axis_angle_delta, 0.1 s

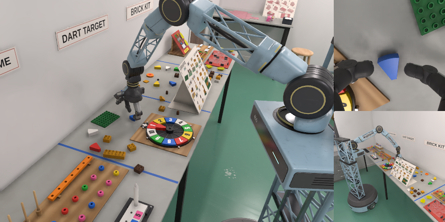R 658 -486 29, 3 -3 -100, 53 -85 4, 47, tips 0 -36 158, 30 125 157, 0 34 160, -30 124 158. Base. Camera 521 734 826, -3 -85 -53, -100 0 6

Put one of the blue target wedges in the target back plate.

position: -0.1 0.0 -0.3; rotation: 0.13 -0.43 -0.89 0.1; gripper: 4.8; thumb: 0.0 0.0 0.0; index: 0.0 -0.1 0.0; middle: 0.0 0.1 0.0; ring: 0.0 0.1 -0.1
base: 0.0 0.0 0.0
